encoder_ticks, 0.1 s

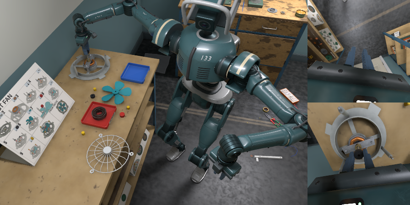R joints 58 105 -67 77 -80 84 -148, 261 -683 132, 1 0 -100, 85 52 1, 26. L joints 86 71 -80 105 -89 97 -158, 429 366 149, 0 0 -100, 20 98 0, 20. Torso joints 413. Base. Camera 911 471 1065, -49 -45 -75, -66 75 -2
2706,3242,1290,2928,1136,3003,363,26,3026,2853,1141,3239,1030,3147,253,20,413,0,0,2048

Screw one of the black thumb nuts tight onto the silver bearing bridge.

2703,3262,1244,2871,1164,2974,281,0,3026,2853,1141,3238,1030,3147,253,20,413,0,0,2048
